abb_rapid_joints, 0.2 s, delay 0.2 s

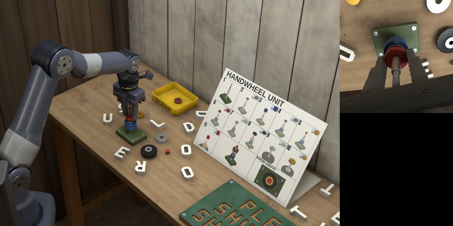R joints 44 43 70 0 68 0, 438 -363 922, 0 0 -100, -69 -72 0, 34. Torso joints 458. Base. Camera -1140 -375 2153, 79 -6 -61, -8 -100 0
MoveAbsJ [43.9,42.7,69.6,0.1,67.9,0.1], vmax, fine, tool0;
g_MoveTo 34.0;
Set_torso [458.4];
Set_base [0.0,0.0,0.0];

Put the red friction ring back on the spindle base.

MoveAbsJ [43.9,42.7,69.6,0.1,68.0,0.0], vmax, fine, tool0;
g_MoveTo 49.0;
Set_base [0.1,0.1,0.0];
